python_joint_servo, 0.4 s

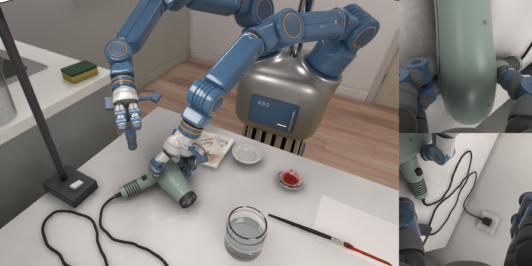R joints 27 58 21 62 29 35 -92, 724 -222 167, 61 58 -53, 38 38 85, 115, tips 0 -72 116, 15 70 117, -15 70 117. L joints -38 91 -50 41 48 40 163, 683 -140 48, 42 -22 -88, 82 -33 47, 61, tips 0 45 116, 15 -38 117, -16 -40 117. Torso joints 115. Camera 1111 159 583, -70 -36 -62, -47 88 2
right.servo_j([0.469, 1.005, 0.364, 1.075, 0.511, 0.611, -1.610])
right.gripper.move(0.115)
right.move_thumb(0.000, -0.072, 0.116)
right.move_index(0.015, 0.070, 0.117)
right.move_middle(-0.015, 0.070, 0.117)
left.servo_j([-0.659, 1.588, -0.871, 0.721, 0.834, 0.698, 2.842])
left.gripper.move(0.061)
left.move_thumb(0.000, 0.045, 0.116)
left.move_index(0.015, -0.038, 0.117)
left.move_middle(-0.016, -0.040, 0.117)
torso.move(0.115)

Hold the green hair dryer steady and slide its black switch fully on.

right.servo_j([0.429, 1.110, 0.362, 0.968, 0.508, 0.603, -1.599])
left.servo_j([-0.634, 1.509, -0.748, 0.829, 0.845, 0.677, 2.543])
left.gripper.move(0.046)
left.move_thumb(0.000, 0.024, 0.111)
left.move_index(0.015, -0.021, 0.112)
left.move_middle(-0.015, -0.023, 0.113)
